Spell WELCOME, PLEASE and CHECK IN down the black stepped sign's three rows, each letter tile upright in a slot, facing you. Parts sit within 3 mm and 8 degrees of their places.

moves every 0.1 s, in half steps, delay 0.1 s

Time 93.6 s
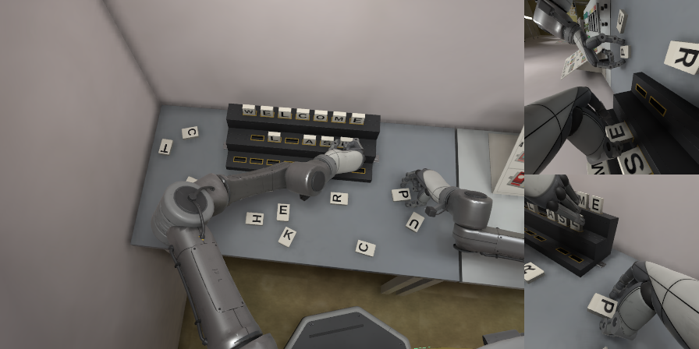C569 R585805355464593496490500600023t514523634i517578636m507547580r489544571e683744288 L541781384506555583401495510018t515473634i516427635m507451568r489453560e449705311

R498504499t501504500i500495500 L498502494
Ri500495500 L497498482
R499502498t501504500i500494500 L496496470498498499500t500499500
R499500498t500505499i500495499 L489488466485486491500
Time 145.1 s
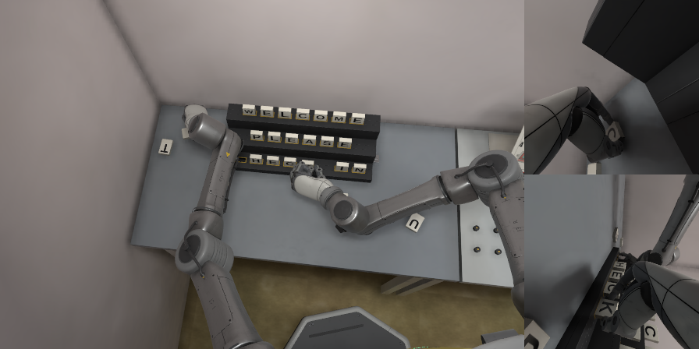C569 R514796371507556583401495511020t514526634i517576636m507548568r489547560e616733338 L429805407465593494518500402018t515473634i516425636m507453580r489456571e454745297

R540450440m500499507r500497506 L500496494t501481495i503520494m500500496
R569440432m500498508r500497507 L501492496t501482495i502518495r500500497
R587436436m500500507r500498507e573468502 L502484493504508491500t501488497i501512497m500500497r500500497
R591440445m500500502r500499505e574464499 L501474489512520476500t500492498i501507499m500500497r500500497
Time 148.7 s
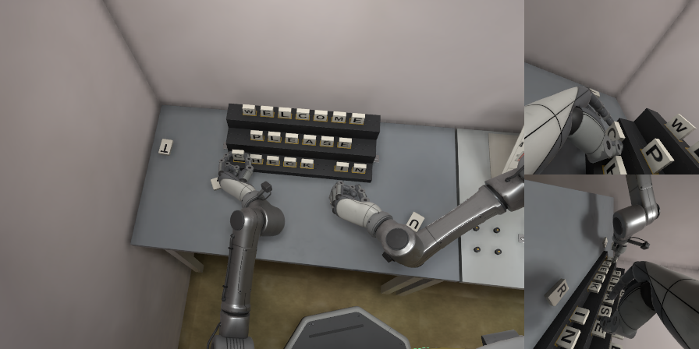C569 R540776349507556583401496511020t514525634i517576636m507547580r489543571e638724337 L465790379510536593599501489017t515472634i516426635m507452567r488453560e466785244

L499500498499500498500t500491498
L497504497502502491500t500492498i501508499
L495508495503502489500t500492498
L497508495t500492498
L499508496t500492498
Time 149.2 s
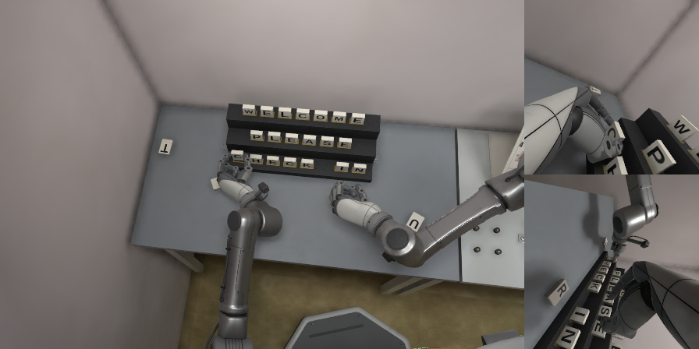C569 R540776349507556583401495511020t514525634i517576636m507547580r489543571e638724337 L464791379512534593599496489017t515472634i516426635m507452567r488453560e465785243

L501508498t500492498
R500500500 L502506499t500492498
L502506501498500499500t500492498
L502504501494500500500t500492498
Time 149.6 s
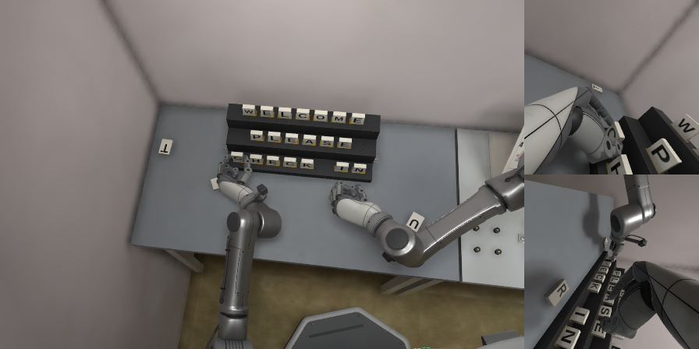C569 R540776349507556583401496511020t514525634i517576636m507547580r489543571e638724337 L464793379512534593599495489017t515472634i516426635m507452567r488453560e465786243

Lt500492498
Lt500492498
Lt500492498
Lt500492498
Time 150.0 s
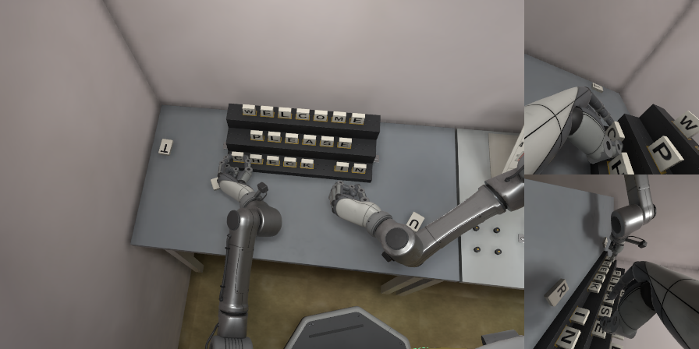C569 R539776349507556583401496511020t514525634i517576636m507547580r489543571e638724337 L464794379512537592599495489017t515472634i516426635m507452567r488453560e465785244

L499500498t500495499i501505499
R501498498 L499506498t500499500i500501500
L499510498t500501500i500499500
L501508496
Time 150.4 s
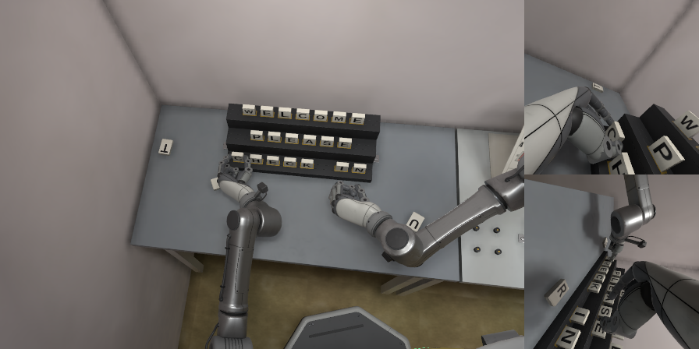C569 R539776349507556583401495511020t514525634i517576636m507547580r489543571e638724337 L464794379512537592599495489017t515472634i516426636m507452567r488453560e465785244

L500500492t500501500i500499500
L499496480
L496492468
L497482455m500500501
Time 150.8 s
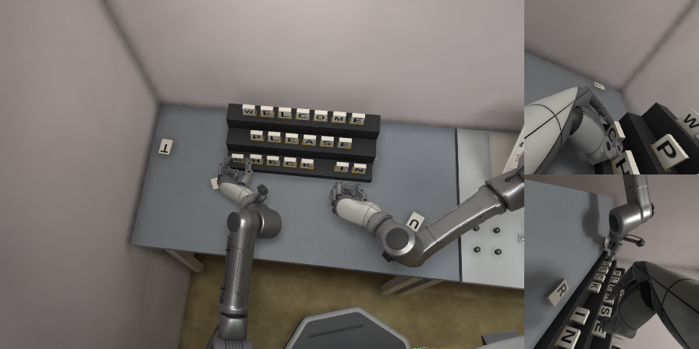C569 R540776349507556583401495511020t514525634i517576636m507547580r489543571e638724337 L464795377512537592599495489020t515474634i516424636m507452567r488453560e465786242

L495468448m500501506r500502505
L495452441m500501509r500501505
L495444443m500501509r500501506
L496450453r501501505
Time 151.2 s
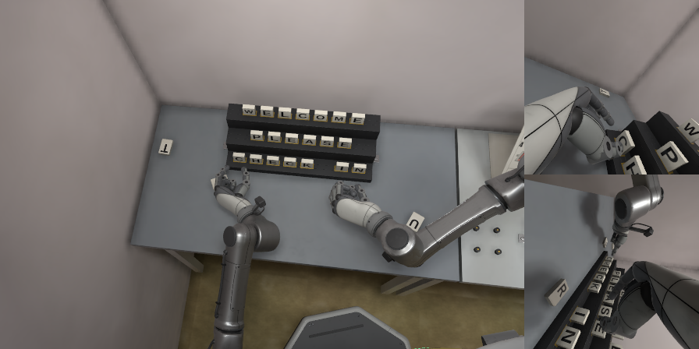C569 R540776349507556583401495511020t514525634i517576636m507547580r489543571e638724337 L463789367512537592599495489019t515474634i516424636m507453572r488454564e462786233

L496460470m500501503r501501505
L498478484m499500502r501502504
Lm499500502e506502498
hold
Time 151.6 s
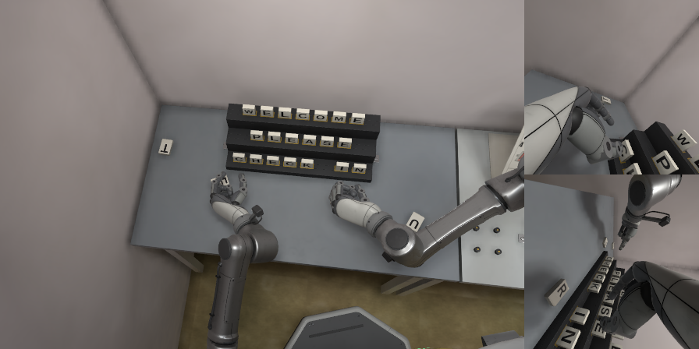C569 R540776349507556583401496511020t514525634i517576636m507547580r489543571e638724337 L462782360512537592599495489019t515474634i516424636m507454578r489456570e459785229

L502498499
Lm500499501
hold
hold
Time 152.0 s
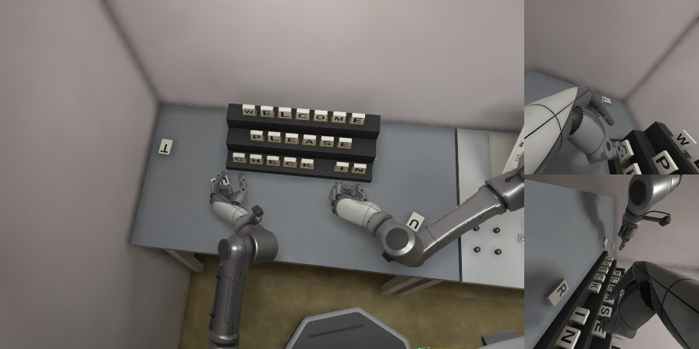C569 R540776349507556583401496511020t514525634i517576636m507547580r489543571e638724337 L462782360512537592599495489019t515474634i516424636m506454579r490457571e460786228

hold
hold
hold
hold
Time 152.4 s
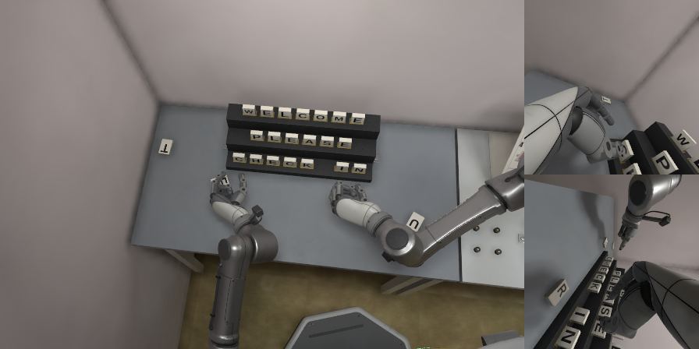C569 R539776349507556583401496511020t514525634i517576636m507547580r489543571e638724337 L462782360512537592599495489019t515474634i516424636m506453580r490457571e460786228

hold
hold
hold
hold
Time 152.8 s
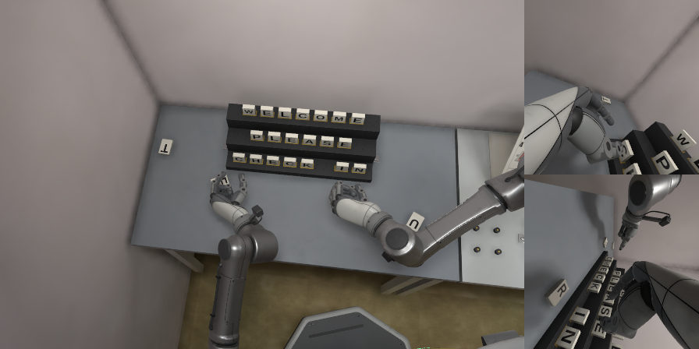C569 R539776349507556583401496511020t514525634i517576636m507547580r489543571e638724337 L462782360512537592599495489019t515474634i516424636m506453580r490457571e460786228

done
